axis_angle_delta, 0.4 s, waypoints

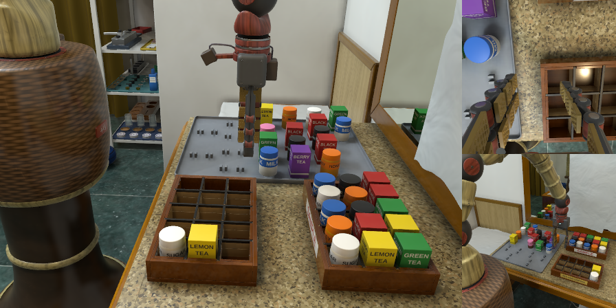R 591 -150 128, 0 0 -100, 10 -100 0, 55. Base. Camera 658 -889 459, -12 89 -44, 99 15 2

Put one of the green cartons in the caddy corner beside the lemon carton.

position: 3.0 15.8 -0.5; rotation: 0.97 -0.23 0.08 0.5
base: 0.0 0.0 0.0
